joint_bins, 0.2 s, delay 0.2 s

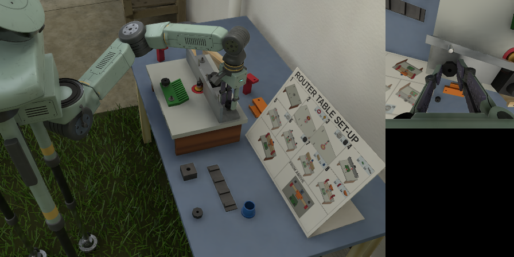R joints -47 104 79 89 76 102 118, 762 9 169, 0 0 -100, -30 95 0, 31. Torso joints 584. Base. Camera 344 -895 1030, 21 67 -71, 96 -29 1

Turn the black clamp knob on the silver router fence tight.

129 124 124 128 132 132 194 55 128 128 128 128
